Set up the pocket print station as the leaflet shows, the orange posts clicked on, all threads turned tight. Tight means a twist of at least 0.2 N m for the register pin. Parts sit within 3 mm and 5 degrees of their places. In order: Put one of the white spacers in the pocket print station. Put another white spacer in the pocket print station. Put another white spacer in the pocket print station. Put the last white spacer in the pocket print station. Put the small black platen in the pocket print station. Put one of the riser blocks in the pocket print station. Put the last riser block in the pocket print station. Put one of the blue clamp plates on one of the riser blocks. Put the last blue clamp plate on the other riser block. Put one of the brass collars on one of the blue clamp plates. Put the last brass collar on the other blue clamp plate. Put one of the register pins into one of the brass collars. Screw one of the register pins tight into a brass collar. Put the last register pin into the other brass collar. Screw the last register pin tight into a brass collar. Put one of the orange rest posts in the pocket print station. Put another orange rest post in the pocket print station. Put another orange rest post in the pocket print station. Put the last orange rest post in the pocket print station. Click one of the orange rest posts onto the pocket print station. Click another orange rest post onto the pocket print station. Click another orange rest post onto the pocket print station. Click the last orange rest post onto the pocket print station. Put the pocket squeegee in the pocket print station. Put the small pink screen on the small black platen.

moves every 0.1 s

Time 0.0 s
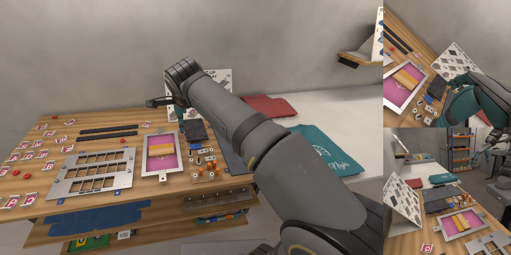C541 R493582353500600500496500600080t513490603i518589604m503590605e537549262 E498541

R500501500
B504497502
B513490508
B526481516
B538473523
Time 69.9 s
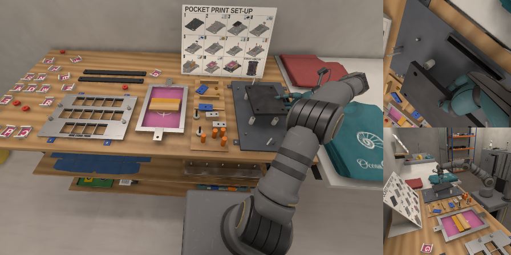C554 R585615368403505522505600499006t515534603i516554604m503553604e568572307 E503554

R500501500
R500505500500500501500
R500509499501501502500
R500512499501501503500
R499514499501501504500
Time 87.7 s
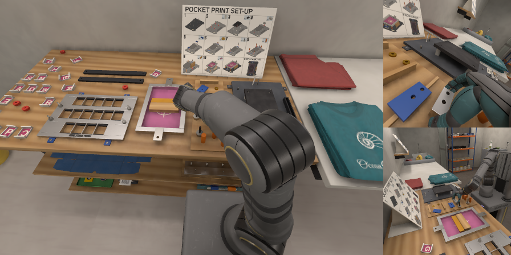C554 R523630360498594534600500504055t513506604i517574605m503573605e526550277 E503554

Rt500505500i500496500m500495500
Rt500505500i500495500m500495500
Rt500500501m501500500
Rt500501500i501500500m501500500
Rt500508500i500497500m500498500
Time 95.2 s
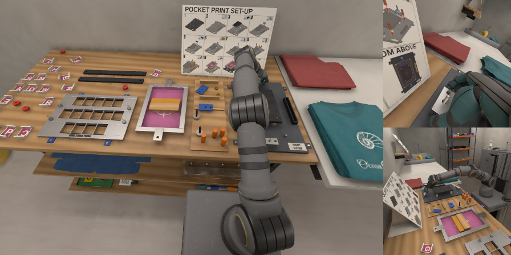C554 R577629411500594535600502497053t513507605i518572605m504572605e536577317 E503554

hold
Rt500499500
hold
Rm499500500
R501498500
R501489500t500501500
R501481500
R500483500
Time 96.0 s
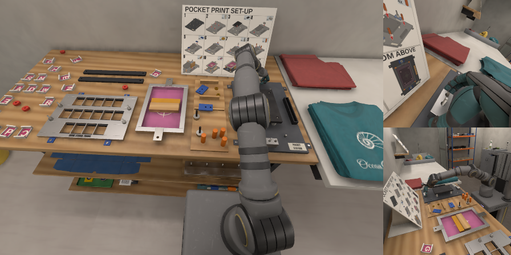C554 R577627412500594535600502497059t512503605i518575605m503575605e537577316 E503554

hold
R500496500
hold
hold
hold
hold
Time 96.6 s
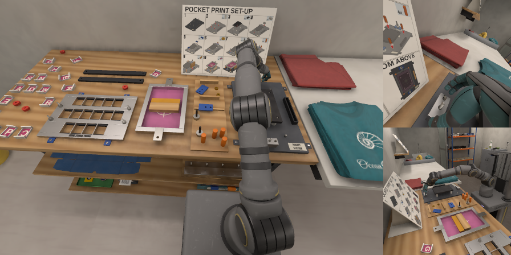C554 R577623412500594535600502497058t512504605i518575605m503575605e537576316 E503554

Rt500498500i499503500m500495499
Rt500494500i498508500m501478490
Rt500489499i496512499m501467475
Rt500488499i496511499m502469463
hold
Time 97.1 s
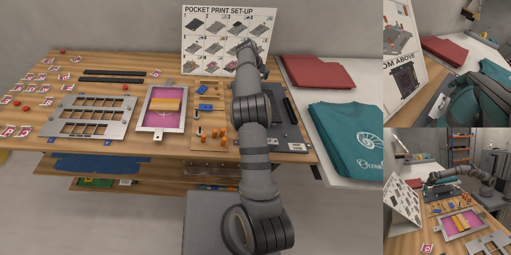C554 R577623412500594535600502497059t512492604i514588604m504539575e537576316 E503554

Rm501494484
Rm500498494
Rm500500495
hold
hold
hold
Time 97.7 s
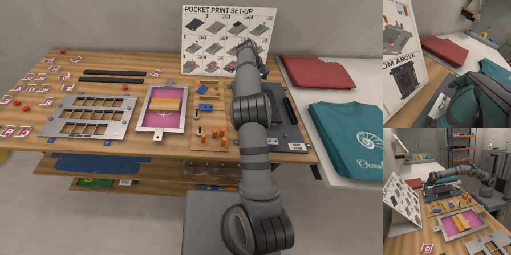C554 R577623412500594535600502497059t512490603i513587605m505537562e537576316 E503554

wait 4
R491494493499495500500t501506501i500498501
R480487486498489500500t501509499i500493499
R462486475496478499500t500512494i499488492
R448491466495468499500t500513488i500488489
R440497462493460498500t500511489i500490489
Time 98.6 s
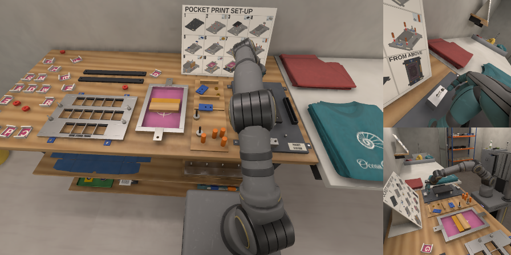C554 R568620406495595532599501514039t513504599i513574599m505537562e533566308 E503554

R439500460493455498500t500503499i501498500m500500499
R441501462493454497500t500500498i500500498m500499500
R443501463494453496500t500501498i500501500m500499500
R444501464494454495500t500505497i500495497m500500499
R443501465495453495500t500500499i500500498m500501500
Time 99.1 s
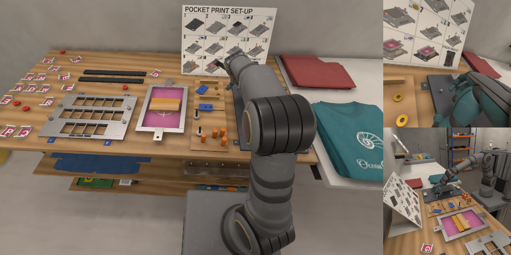C554 R545619391484597517574500567031t513509593i513570594m505536562e535552288 E503554

R441501464496454494500t500500499i500501500
R440503462496454494500t500504499i500497500m500500499
R441511463497457494500t500500499i500500499m500500501
R446521465498462495500t500503500i500496499m500500499
R460531474499472496500t500505499i501494498m500500497
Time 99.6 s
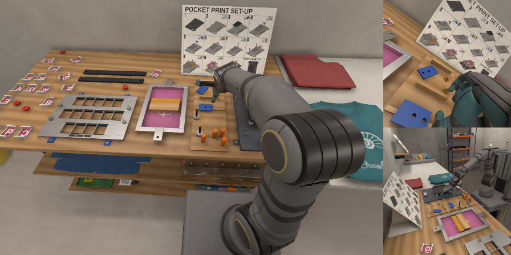C554 R523622377486599504525500597028t513511592i513568593m505537562e538548277 E503554

R475535483499482497500t500508499i501492498m500500497
R488528492t500508497i501492496m500500497
Rt499495499i499506499m500500503
Ri499508501
Rt500492501
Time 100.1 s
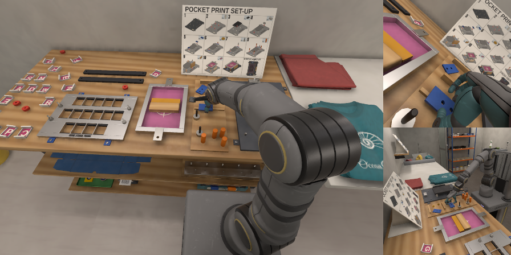C554 R517631373489599501509500600025t513514590i513566591m505537561e538548278 E503554

hold
Ri500501500
R500502500
R500508500501500501500
R500514500
R500514500
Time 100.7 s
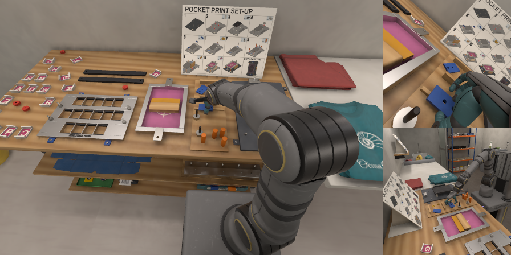C554 R517632373488599501509500600029t513510591i513569592m505537562e537548279 E503554

R500510500500500501500
hold
hold
hold
hold
Rt500506500i500495500
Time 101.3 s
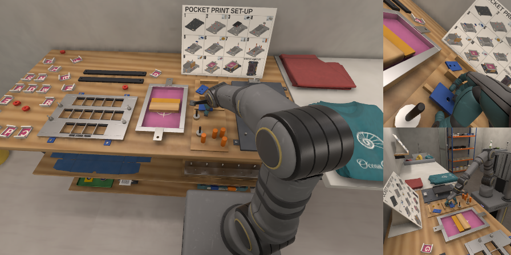C554 R517634373487599501509500600030t513510591i513569592m505537562e537549280 E503554

hold
Ri500495500
Ri501495500
Ri501495500
Rt500499500i500499500
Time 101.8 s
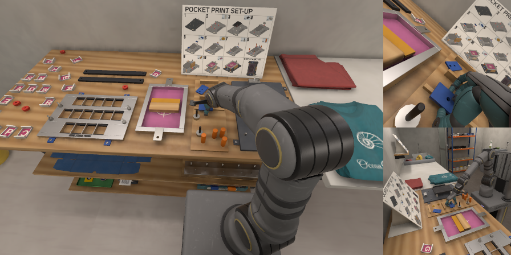C554 R517634373487599501509500600021t513516591i514562592m505537562e537549280 E503554

Rt500502499i500496498m500500499
Rt501509497i501491496m500500497
Rt501513496i502487495
Ri502489496m500500497
Rt501514496i502486495m500500497
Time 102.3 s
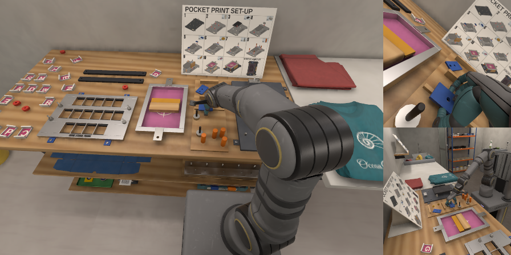C554 R517635372487599501509500600019t513517590i514560591m505537559e537549280 E503554

Rt502514496
Rm500500497
hold
hold
R500498500m500500498
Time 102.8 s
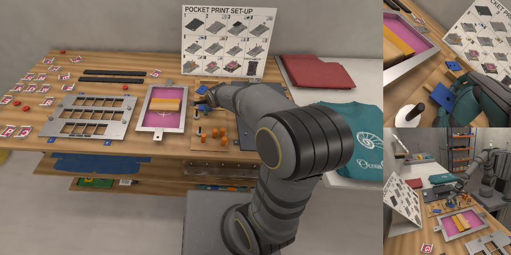C554 R517635372487599501509500600018t514517590i514560591m505537556e537549280 E503554

R500495500
R500491500
R501486500m500501498
R504476502
R511465506
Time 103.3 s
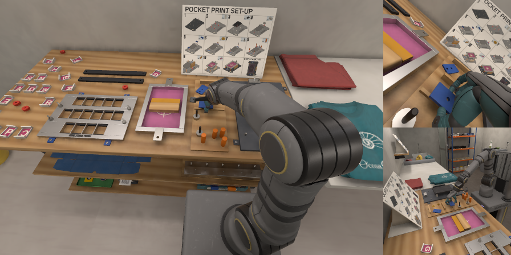C554 R517629373487599501509500600019t514517590i514560591m505538553e538548278 E503554

R528464518
R546468530
R561480541
R570489546
R575496548
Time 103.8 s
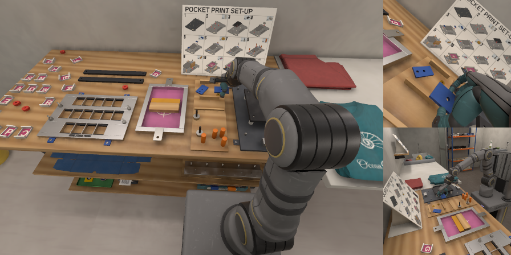C554 R535619385487599501509500600019t514518590i514560591m505538553e541549282 E503554

R577499549
R577501550501499499500
R576501549
R572502547
R567503542
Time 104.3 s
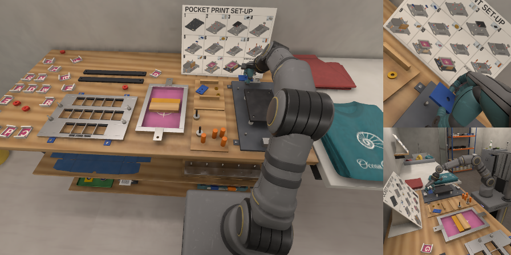C554 R564619404488599501508500600019t514518590i514560591m505538553e550559300 E503554

R553509533
R538515524
R522514514
hold
hold
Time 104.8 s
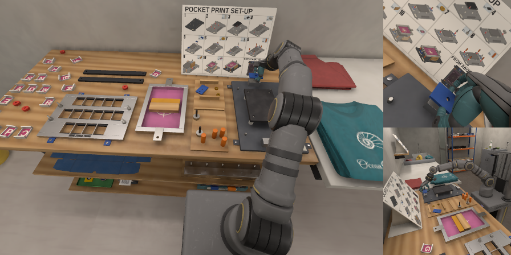C554 R576623411488599501508500600019t514518590i514560591m505538553e558571310 E503554

R501502501
hold
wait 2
R500503500500498501500
R500505500500496501500
R500507500
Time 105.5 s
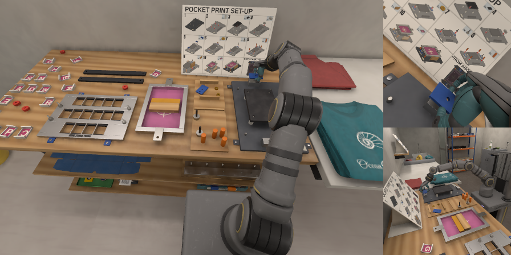C554 R576624412487599501507500600019t514518590i514560591m505538553e558571311 E503554

R500508500
R500509500
R500509500
R500509500
R500509500
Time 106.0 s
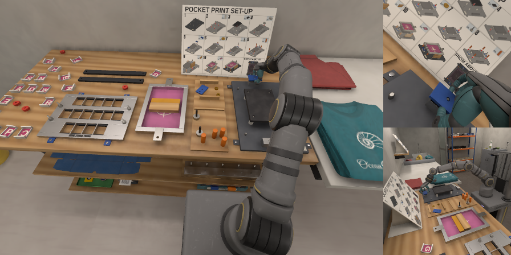C554 R576627412487599501505500600019t514518590i514560591m505538553e559572311 E503554

R500509500
R500509500
R500508500
R500508500
hold
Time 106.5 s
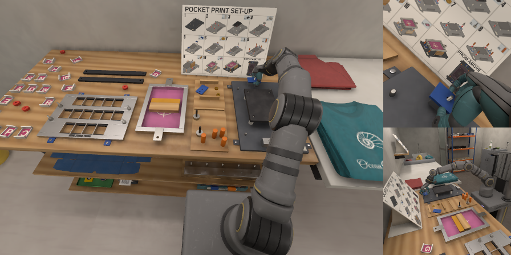C554 R576630412487599501505500600019t514518590i514560591m505538553e559573311 E503554

hold
hold
R500504499t500510497i502489496
Rt500503499i501496499
Rt500499500i500501500
Rt500498500
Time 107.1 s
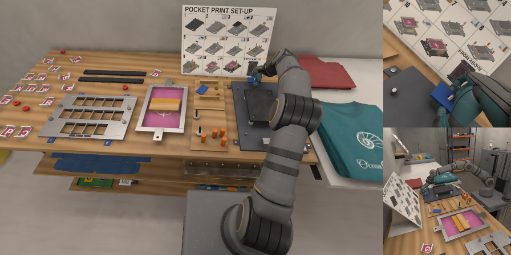C554 R576630412487599501505500600019t514517590i514561592m505538553e559572311 E503554

Rt500497500i500501499
Rt500497500i500502499
Rt498495501i499506500m500499501
Rt498495501i499507500m500501504
Ri499505500m500499506
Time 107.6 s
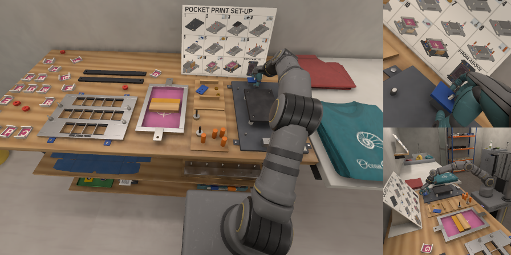C554 R576630412487599501505499600029t513511591i513568591m505538555e559572311 E503554

Ri500502500m500497508
Rm500499509
Rm500501508
Rm500502506
hold
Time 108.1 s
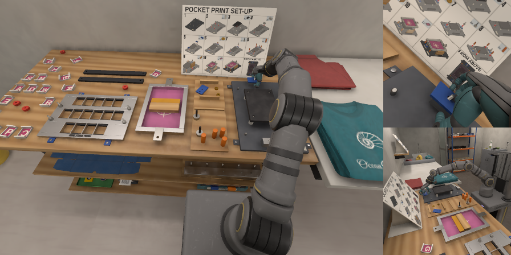C554 R576630412487599501505499600030t512510591i513569591m505536564e559572311 E503554

R500501501499499500500
R497489500499498500500
R490477499499495500500
R470474496500488500500m500501500
R448479493500480500500m500500498
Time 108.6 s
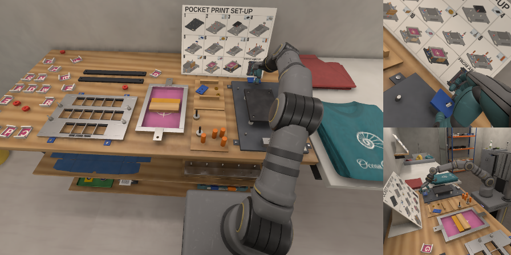C554 R571624411487599500498500600030t512510591i513569591m505537566e559571311 E503554

R429489491500470500500m500499496
R420496490499464500500m500499497
R417499489500459500500
R416500489500457500500
R415501488500457500500
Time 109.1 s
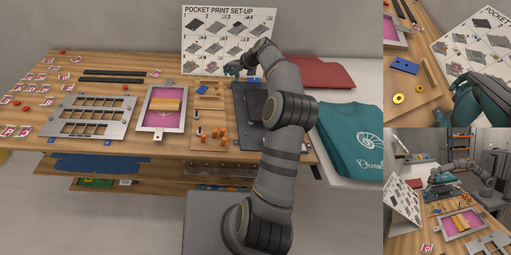C554 R541622407490599494451500587030t512510591i513569591m505536563e554569310 E503554

R417502489500459500500
R425512489500464500500
R436522491500471500500
R455531494500480501500
R473533496500488501500
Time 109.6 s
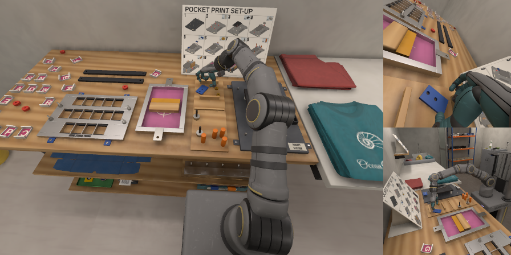C554 R516628403493599490420501560030t512510591i513569591m505536563e548576316 E503554

R487526498
hold
R499507500500499500500
hold
R501502500
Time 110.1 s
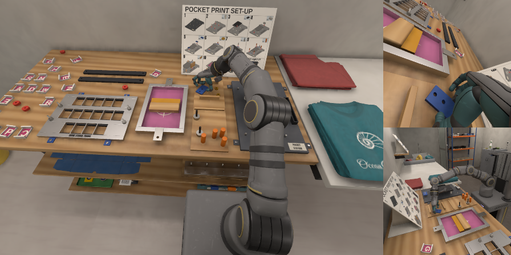C554 R514633403493599490418500557030t512510591i513569591m505536563e548579318 E503554

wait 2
R500503499
R500506499
R500508499
R500509500
R500509500
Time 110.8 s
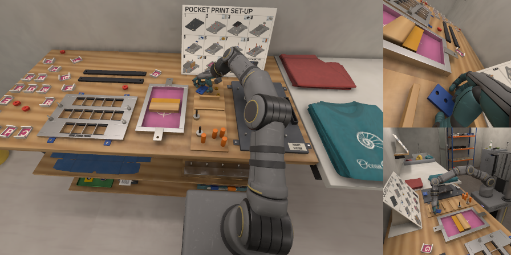C554 R514635403493599490418500557030t512510591i513569591m505536563e548579318 E503554

hold
R500501500
hold
hold
Rt500500499
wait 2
Rt500503500i500495500
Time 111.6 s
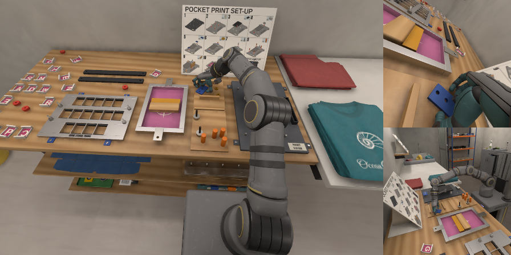C554 R514635403493599490418500557029t513510591i513569591m505536563e548579318 E503554

Rt501505500
Ri500495500
Rt501504500i501495500
Ri500495500
Rt500502500i500495500
Rt499499500i500499500
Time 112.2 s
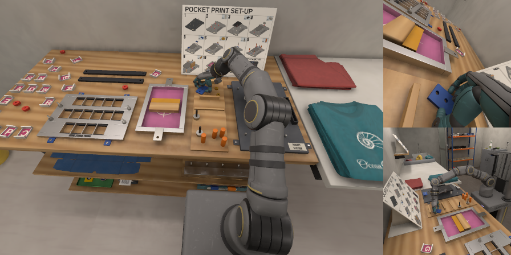C554 R514635403493599490418500557020t514516591i514561592m505536563e548579318 E503554

Rt500505499i501494498m500500498
R501502500t501511497i502489495m500500497
Rt501513497i502488495
Rt501513496i502486494m500500497
Rt501515496m500500497
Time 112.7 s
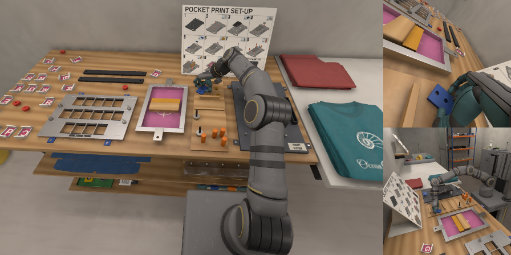C554 R514635403493599490418500557019t513516591i514560591m505537559e548579318 E503554

hold
Rm500500497
hold
R500503500
Rm500500498
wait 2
Rm500501498
R500495500
R500481500
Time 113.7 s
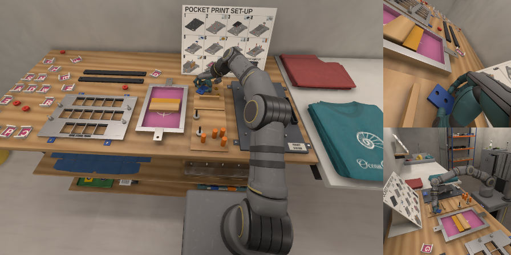C554 R514635403494599490418500557020t513516591i514560591m505537553e548579318 E503554

R500464500
R500450500
R500451500
R500465499
hold
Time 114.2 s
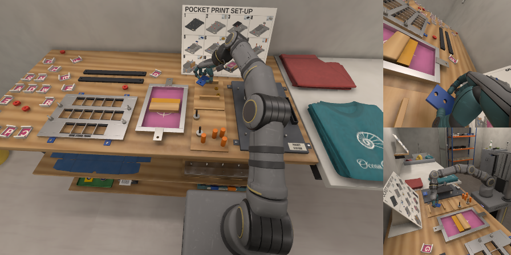C554 R514620403493599490418500557020t513516592i514560591m505538552e546577317 E503554

hold
R501498500
hold
Rt502515494i503486495
hold
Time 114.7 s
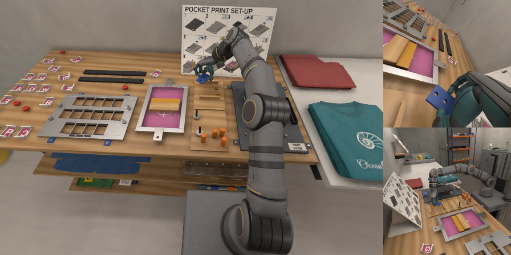C554 R514618403493599490418500557020t514516592i514559591m505538553e546577317 E503554

hold
hold
R500501499500501500500
R500502498500502500500
R500502497500504500500
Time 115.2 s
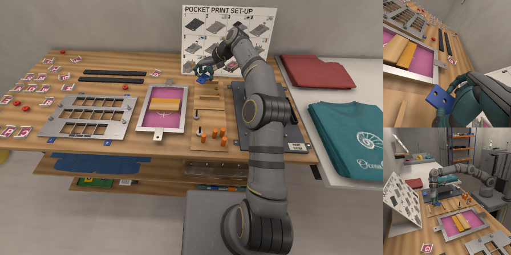C554 R514618403493599490418500558019t514517591i516560592m505538553e546577317 E503554

R500502495500505500500
R500503493500506500500
R501504491500508500500
R502504490500510500500
R502505488500513500500
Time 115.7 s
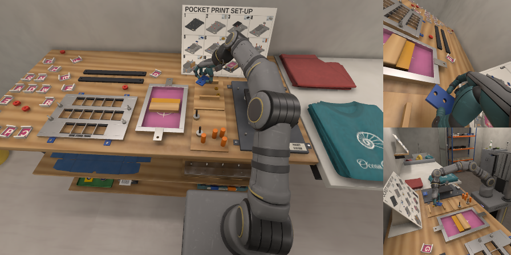C554 R514619400492599490424500565019t514517591i516560592m505538553e547570312 E503554

R503505485500517500500
R504506482500521500500
R506506479500527500500
R509506475500533499500
R512505473499540499500
